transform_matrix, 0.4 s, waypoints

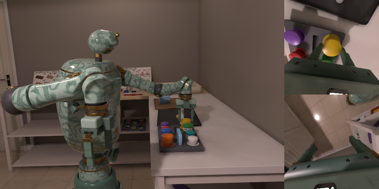R 341 -563 192, 1 0 -100, -1 100 0, 110. L 514 195 77, 0 1 -100, 97 24 0, 58. Base. Camera 656 -1161 490, -28 94 -19, 96 28 -4
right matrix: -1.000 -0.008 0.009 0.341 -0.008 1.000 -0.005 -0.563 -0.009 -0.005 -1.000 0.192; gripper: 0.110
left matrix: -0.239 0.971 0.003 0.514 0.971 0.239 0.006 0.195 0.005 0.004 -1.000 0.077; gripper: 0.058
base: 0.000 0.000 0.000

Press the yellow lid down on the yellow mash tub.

right matrix: -1.000 -0.008 0.002 0.342 -0.008 1.000 -0.001 -0.564 -0.002 -0.001 -1.000 0.192
left matrix: -0.238 0.971 0.005 0.513 0.971 0.238 0.008 0.195 0.006 0.007 -1.000 0.078; gripper: 0.048
